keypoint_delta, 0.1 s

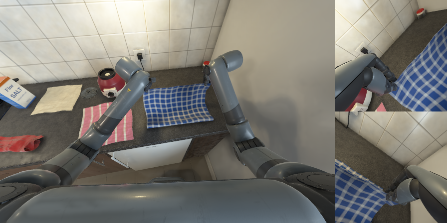R 221 449 520, -1 100 -1, -5 1 100, 0, tips 15 41 124, 24 51 125, 6 51 126, -13 47 121. L -115 446 467, 1 100 1, -10 1 -99, 0, tips 16 -37 124, 24 -52 126, 6 -52 125, -13 -48 121. Base. Head -2 55. Camera 1510, 0 82 57, 100 0 0

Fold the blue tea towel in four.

R500500501t504524490i499484493m500490495r500500500 L500500500t503475490i499515494m500507496r500500500 B500500500
